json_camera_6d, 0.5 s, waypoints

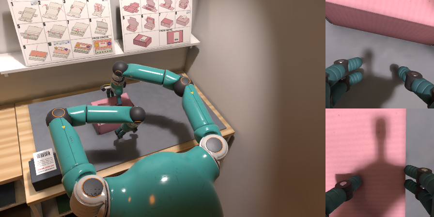R -257 -39 1302, -27 61 75, -47 -76 44, 62, tips 0 -36 144, 12 43 148, -12 44 148. L -183 113 1233, -33 37 87, 78 -42 47, 50, tips 0 35 145, 12 -33 146, -12 -33 147. Base. Camera 1024, 13 -71 -69
{"right": {"position": [-0.257, -0.039, 1.302], "rotation": [-0.838, 0.230, -0.494, -0.471, -0.762, 0.445], "gripper": 0.062, "thumb": [0.000, -0.036, 0.144], "index": [0.012, 0.043, 0.148], "middle": [-0.012, 0.044, 0.148]}, "left": {"position": [-0.183, 0.113, 1.233], "rotation": [-0.538, -0.830, 0.149, 0.777, -0.419, 0.470], "gripper": 0.050, "thumb": [0.000, 0.035, 0.145], "index": [0.012, -0.033, 0.146], "middle": [-0.012, -0.033, 0.147]}, "base": [0.000, 0.000, 0.000]}

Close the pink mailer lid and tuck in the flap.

{"right": {"position": [-0.261, -0.027, 1.317], "rotation": [-0.836, 0.236, -0.495, -0.466, -0.782, 0.413], "gripper": 0.053, "thumb": [0.000, -0.038, 0.146], "index": [0.012, 0.033, 0.146], "middle": [-0.012, 0.033, 0.146]}, "left": {"position": [-0.184, 0.112, 1.234], "rotation": [-0.538, -0.829, 0.150, 0.777, -0.419, 0.470], "gripper": 0.051, "thumb": [0.000, 0.035, 0.145], "index": [0.012, -0.033, 0.147], "middle": [-0.012, -0.033, 0.147]}, "base": [0.000, 0.000, 0.001]}
